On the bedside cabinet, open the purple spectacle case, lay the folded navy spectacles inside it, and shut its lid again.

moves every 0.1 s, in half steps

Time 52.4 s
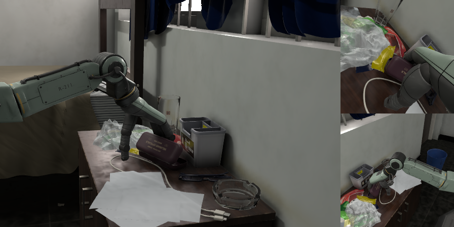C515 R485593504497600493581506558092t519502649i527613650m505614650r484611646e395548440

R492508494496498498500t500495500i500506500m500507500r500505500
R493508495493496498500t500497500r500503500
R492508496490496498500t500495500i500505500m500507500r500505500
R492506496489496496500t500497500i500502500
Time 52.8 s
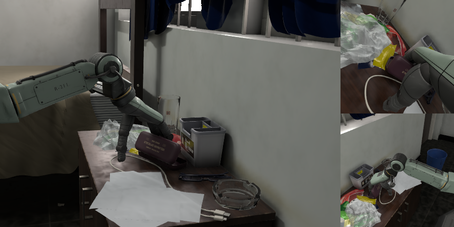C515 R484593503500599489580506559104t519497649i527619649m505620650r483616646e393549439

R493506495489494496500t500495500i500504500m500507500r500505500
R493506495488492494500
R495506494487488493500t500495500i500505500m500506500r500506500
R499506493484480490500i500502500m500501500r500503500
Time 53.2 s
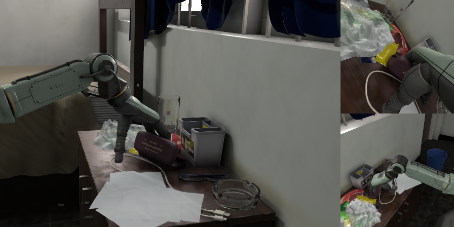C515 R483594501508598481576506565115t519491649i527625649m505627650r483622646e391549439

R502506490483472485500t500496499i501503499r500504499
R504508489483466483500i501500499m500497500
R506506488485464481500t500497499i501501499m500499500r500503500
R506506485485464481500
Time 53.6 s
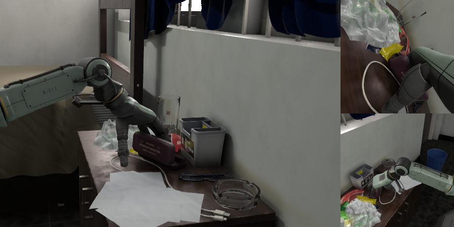C515 R485594499527593475558505581115t519488648i527624649m505625650r483626645e388550437

R507508487486464480500m500501500
R508508488490464478500i501504498
R510508490491464479500
R512508490492466481500
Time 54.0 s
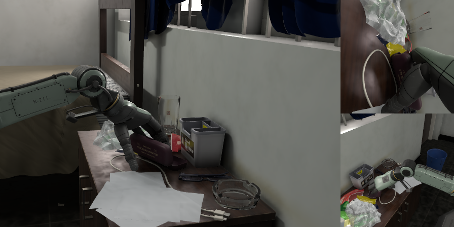C515 R488594497548585480536502593115t519487647i526625649m505625650r483626646e383552432

R512508490495466484500i502503498
R514508491496466485500m500502500
R515508493497466487500i503503499
R514508491497470487500m500503500
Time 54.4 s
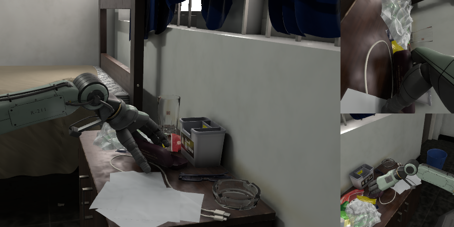C515 R492594496561579492512500599115t519487647i527625649m505624650r483626646e382552430

R509508495498482491500
R503506497m500504500
hold
hold
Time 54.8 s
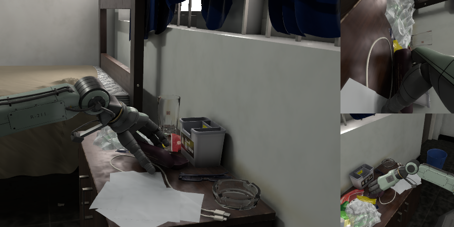C515 R493594495564577496507500600115t519487647i527626649m505625650r483626646e381552429

R496478498
R495450497497500503500
R497430497500506513500i500501499m500499499
R503426497505512525500i499501500m500498500
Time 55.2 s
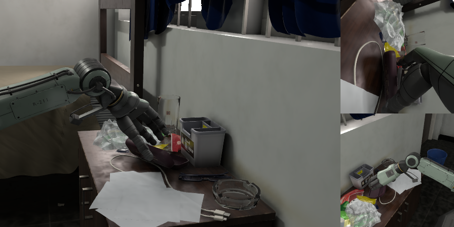C515 R492583495558581494510500600115t519487647i529623650m505627650r483626646e383552429

R512434496506516529500
R521448488507516531500i499502499
R530462480508516532500
R535476477507516531500
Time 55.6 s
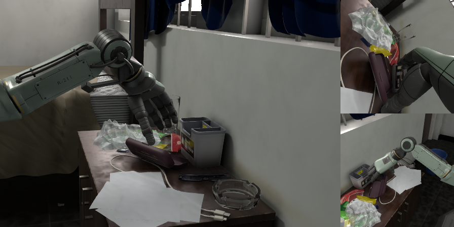C515 R496574492538592493522498598115t519487647i527625649m505626650r483626646e396549434

R525490483502510519500
R508496494502504506500
hold
R500500500
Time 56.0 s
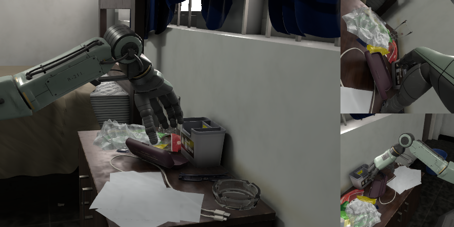C515 R497573490532594493525498597115t519487647i527625649m505626650r483626646e401547434

hold
hold
hold
hold
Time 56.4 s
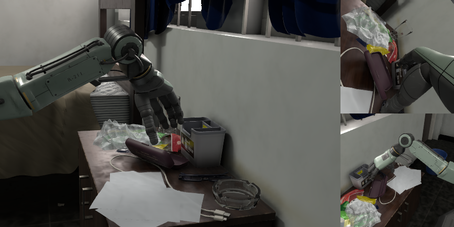C515 R498573490532594493525498597115t519487647i527625649m505626650r483626646e401547434

hold
hold
hold
hold
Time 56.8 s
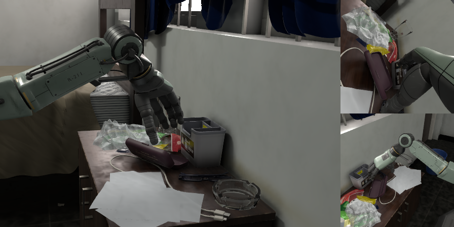C515 R498573490532594493525498597115t519487647i527625649m505626650r483626646e401547434

hold
hold
hold
hold
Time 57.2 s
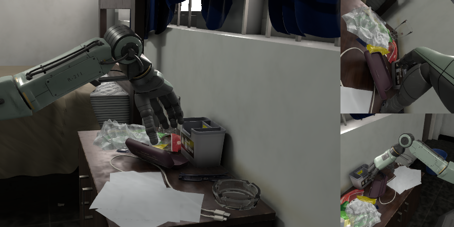C515 R498573490532594493525498597115t519487647i527625649m505626650r483626646e401547434

hold
hold
hold
hold
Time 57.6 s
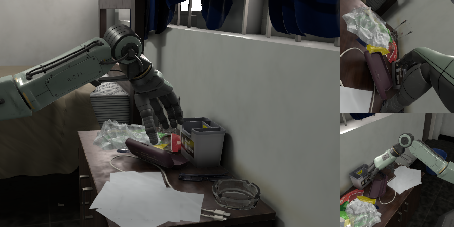C515 R498573490532594493525498597115t519487647i527625649m505626650r483626646e401547434

hold
hold
hold
hold
hold
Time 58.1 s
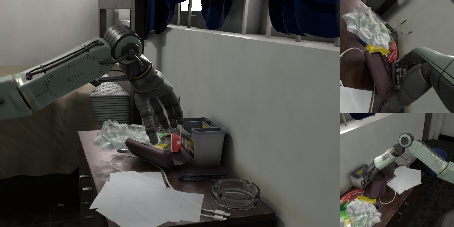C515 R498573490532594493525498597115t519487647i527625649m505626650r483626646e401547434

hold
hold
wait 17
Rm500498500
Ri497500500m500482500r500491501
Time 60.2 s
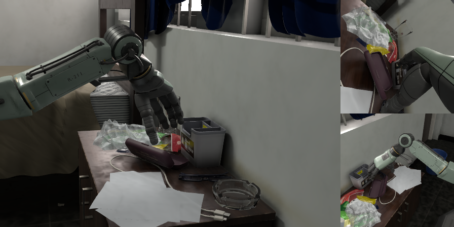C515 R498573490532594493525498597115t519487647i527625649m505626650r483626646e401547434

Ri495500500m500452485r501455494
Ri493500499m502436458r502432469
Rm503451444r503439442
Rm502478458r500469448
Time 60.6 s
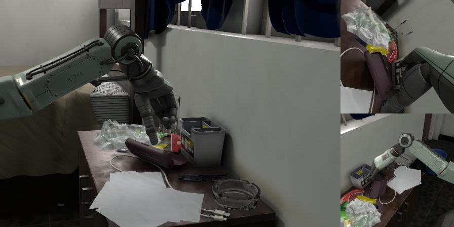C515 R498573490532594493525498597087t519487647i521623649m506564620r487565626e401547434

Rr501493472
Rm500499495r501500489
Rr500500494
R502502499498500501500t500508501i499499500r500500495
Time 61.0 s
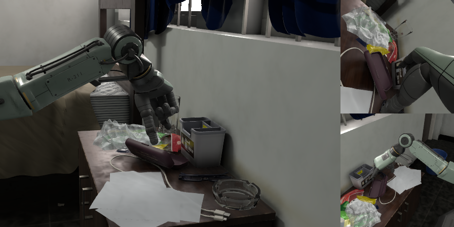C515 R498573490532594493525498597080t519487647i520620650m508553590r486548582e401547434

R510504490499502506500t500511501i499496500
R517508483503504510500t500513501i500493500
R519510479504504512500t500511501i500494499
R519510479503502510500t500511500
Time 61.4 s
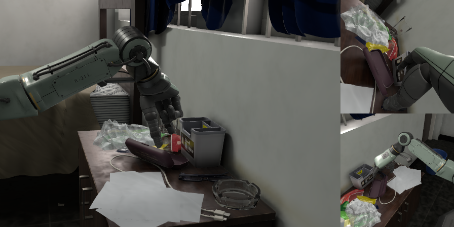C515 R500575487526596494527499596061t519502649i519610651m508553590r486548580e405546434

R520508481500502510500t500510499i500496499
R520510481502504512500t500510494i500493500
R521510478502504512500t501510487i500491495
R521512478503502510500t500503494i500490489
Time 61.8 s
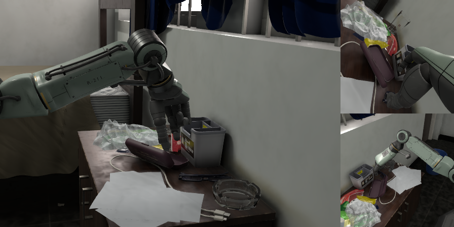C515 R504577483518598495529500596042t520516643i519602649m508553590r486548580e411543433

R520512481503504510500i500495493
R519516482502502512500t500501497i501496492
R516516485502498509500t502506489i502496492
R513516484502492506500t502506490i502496492
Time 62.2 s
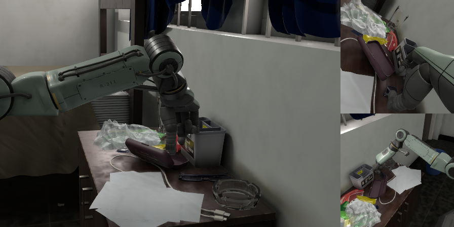C515 R508580479510599496530501595035t521519636i521593637m508553590r486548580e416540432

R511516486501486504500t501503495i501498497
R513518487501482504500t500503500i500496499m500500498r500500499
R511520488503480503500t500501498i500498497m500500499r501500500
R510522490503480503500t500502501i500498499
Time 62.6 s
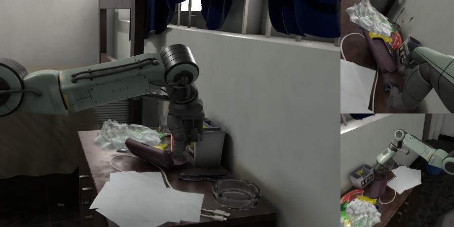C515 R511585476507600499517500599028t522523630i522589632m508553589r486548579e423536431

R510522490501480504500t500498500i500502499m500500501r500500501
R508518491501482504500t500500501i500500499
R505510493501490502500t500504498i501495498m500500498r500501498
R502502499t500499499i500501499m500500499r500500499
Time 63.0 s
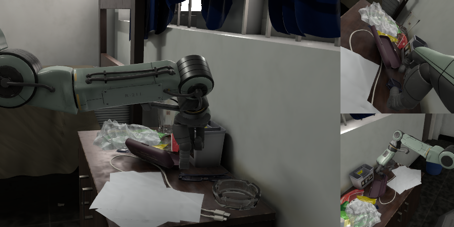C515 R512588474504600501505499600027t522524630i522588630m508553589r487548579e429532431

Rt500499498i500502500m500500501r500500501
R498500501500500500500r500500501
R503506500500498500500m500500501
R514520504501492502500
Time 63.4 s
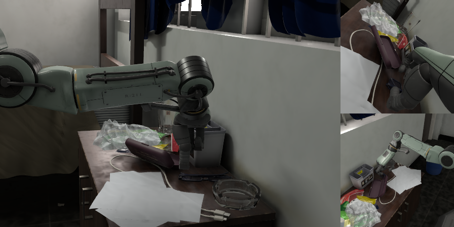C515 R513589474504600501504499600029t522523628i522590630m508553590r487548580e429532431

R525532508501488504500
R526536507500488503500
R521536506501490502500
R514532504502494499500
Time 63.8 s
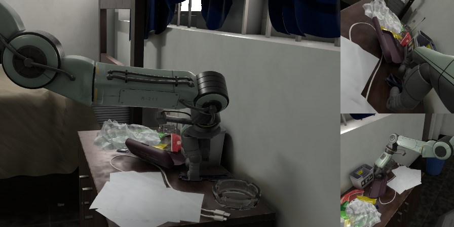C515 R517597476502600502495498600029t522523628i522590630m508553590r487549579e440522432

R508528501
R503520500
R501508502500500500500
R500506500
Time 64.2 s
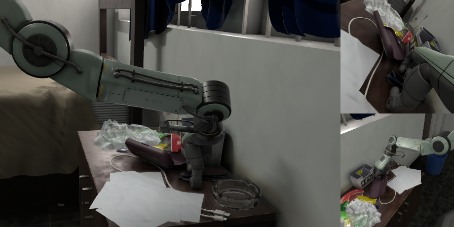C515 R519600476502600502495498600029t522523628i522589630m508553590r487549579e443518433

Rt500500501
Rt501503501i500497501
Rt500504501i500496501
Rt500505500
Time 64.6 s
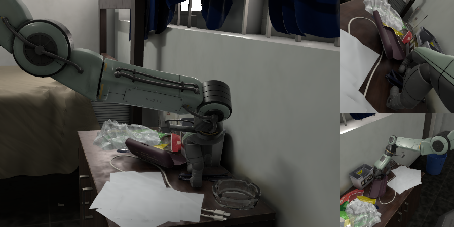C515 R519600476502600502495498600026t522525629i522587630m508553590r487549579e443518433

Rt500505500i500495500
hold
Rt500503500i500496500
Ri500496501
Rt500499500i500499500
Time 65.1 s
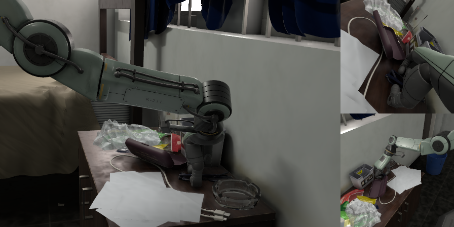C515 R519600477502600502495498600020t522529629i523582630m508552590r487549579e443518433

Rt500501499i500497499m500500497r500500498
Rm500500496r500500496
Rt500503500i500497500m500500496
Rm500500496r500500496
hold
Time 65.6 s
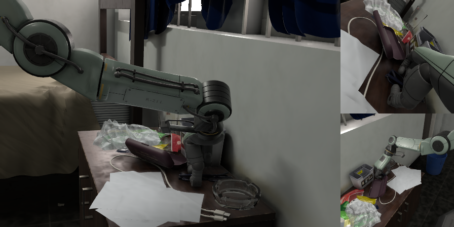C515 R519600477502600502495498600019t522529628i523582630m508553585r487549575e443518433

Rm500500497r500501497
hold
R497502500
R497494500
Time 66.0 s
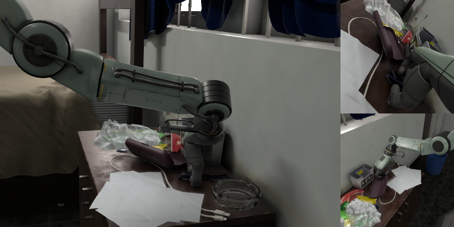C515 R519600476502600502495498600019t522529629i523582630m508553582r487550572e443518433

R497484500
R496476498500504500500t501504499i501495499m500500499
R490470498499508498500i501494498m500500498r500501499
R486464496497512497500t501505498m500501497r500501498
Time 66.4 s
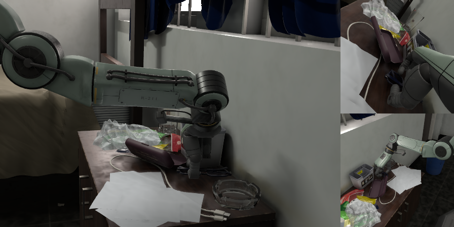C515 R517594476503600501499499600019t523529629i523582631m508553580r487550572e438524432

R481462495499514498500t500507498i501493498r500501497
R478462495499518498500m500501497
R477462493499522496500
R474462493498526494500m500500498r500501498
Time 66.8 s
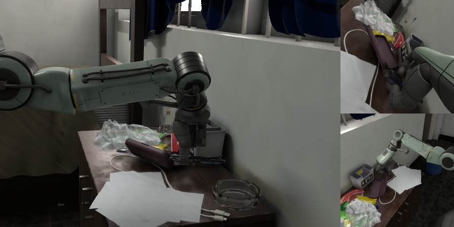C515 R513586474506600500514500599020t522529629i523582631m508554577r487551569e427533431

R470458491496530495500
R468456492498532494500
R479470496499522496500
R492490499
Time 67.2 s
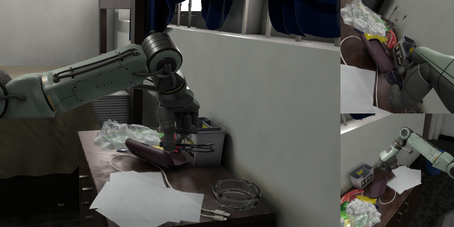C515 R507578473510599497532500595020t522529629i523582631m508554576r487552567e415541430

hold
hold
R489496524500514500500
R477490547500530497500
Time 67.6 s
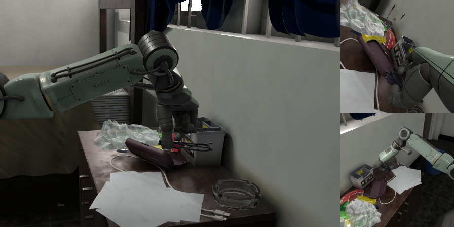C515 R506578476509600496539500592020t522529629i523582631m508554576r487552567e414542431

R470488558500534497500
R471488557500534497500
R471490560502536496500
R471490562502536496500
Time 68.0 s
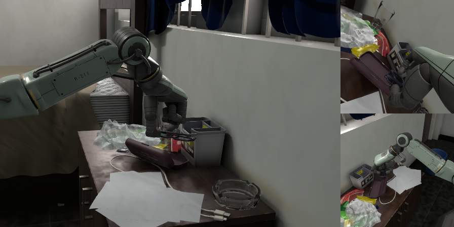C515 R499575489510599494562498578020t522529629i523582631m508554576r487552567e404546435

R475492564502532499500
R482496564502532499500
R488504561503530500500
R492510560505524503500
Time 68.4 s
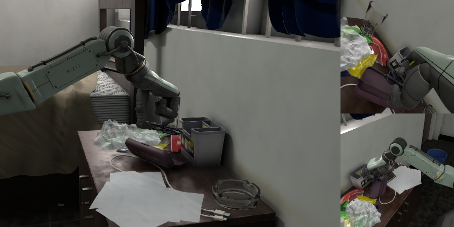C515 R496575501509599493577497563020t522529629i523582631m508554576r487552567e400546441

R496520552507516505500
R499530540508506504500
R499546521509496505500
R500554510509488505500
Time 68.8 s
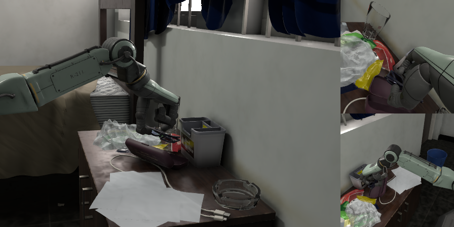C515 R495583511504600499580498560020t522529629i523582631m508554576r487552567e401545444

R501556502511486507500
R500550497512484508500
R497538497513484510500
R499528496513484510500
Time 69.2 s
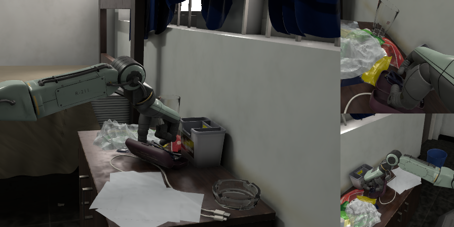C515 R494593511497600507573497568020t522529629i523582631m508554576r487552567e402545441

R498518494510486510500
R496512495509490508500
hold
hold
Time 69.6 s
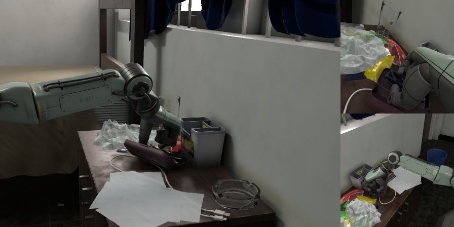C515 R494595510492599512569497573020t522529629i523582631m508554576r487552567e404545440

hold
R501502502t500505498i501495498
Rt500502499i500498499
R503500503t500499500i500501500
R504498502
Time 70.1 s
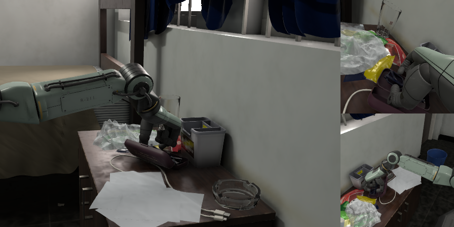C515 R494595511492599512569497573020t522529629i523582631m508554576r487552567e405544440

R504492502t500498500i500501500
R503484503i500502500m500500501r500500501
R500476503493500495500t500497500i499505500m500499505r500498504
R498472501487500490500t500498500i499504500m500499508r500499506
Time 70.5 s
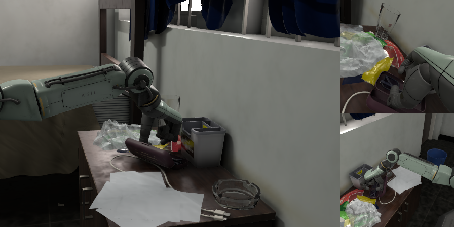C515 R495591511494599509569498573024t522526629i522586631m508553580r487550570e405544441

R498466501480498485500m500499509r500499506
R498462501475498482500t500500499m500500507r500499506
R497460503472498479500m500500505r500498505
R493462501471498480500i500500499r500499504
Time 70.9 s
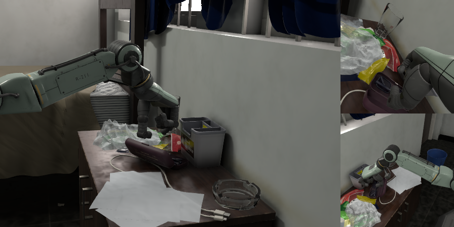C515 R495583510509599490568501574025t522526628i522587631m508552589r487549578e403544444

R485466497469498484500r500499503
R478472495467496488500
R468476490467492491500
R464480488468492495500
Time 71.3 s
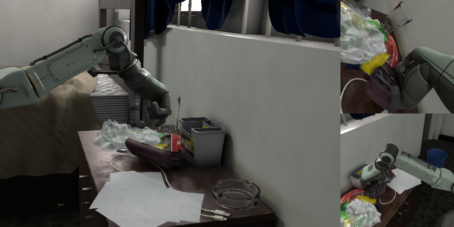C515 R489577508519593468565513575025t522526628i522587630m508552589r487548580e400544448

R475488492480496498500
hold
hold
hold
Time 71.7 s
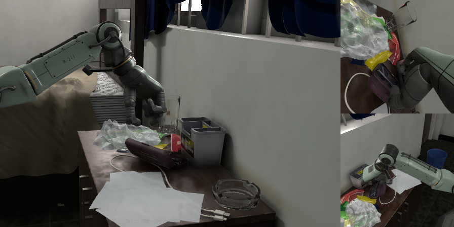C515 R487576507519591463565517575025t522526628i522587630m508552589r487548580e399544449

Ri500500501
Rt500498504i499504507
Rt500488515i497515516
Rt500474519i497529517
Rt499467513i499531509
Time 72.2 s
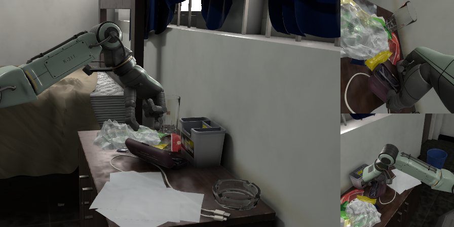C515 R487576507519591463565517575047t522513644i519605647m508552589r487548580e399544449

Rt498475504
Rt498487500i501507499
hold
hold
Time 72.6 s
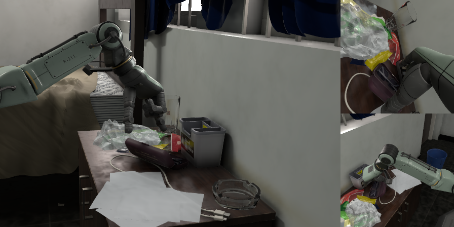C515 R487576507519591463565517575082t520488648i520625648m508552589r487548580e399544449

R498520501492498496500t499500500i500499500
R497542503487496493500
R497550503491496495500
R500546500
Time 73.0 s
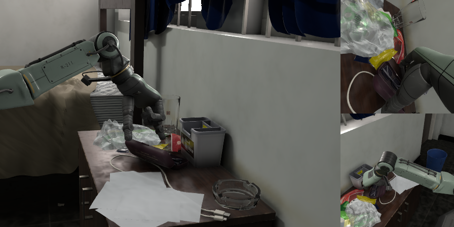C515 R487583507523588457564520575081t519488648i520624649m508552589r487548580e397545449

R500544500498500501500
R501542502
R501526502
hold
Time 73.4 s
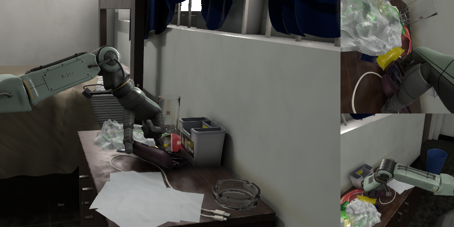C515 R487591507522587457564521574081t519488648i520624648m508552589r487548580e397545449

hold
R500500500
Rt500502501i500497501
R500500500498500501500t500503501i500498501
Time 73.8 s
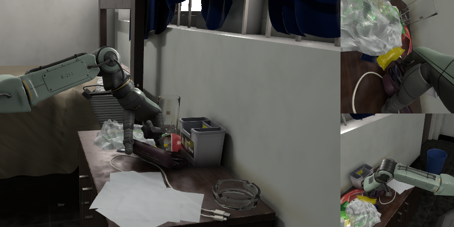C515 R487591507522587457564521574081t519488648i520624649m508552589r487548580e397545449

R501498502497500503500t500504501i500497501
R503498503495500504500t500508502i500490502r500500499
R504498505494500505500t500512503i500484503m500500497r500500497
R505498506494500508500t501518503i501481503m500500496r500500496
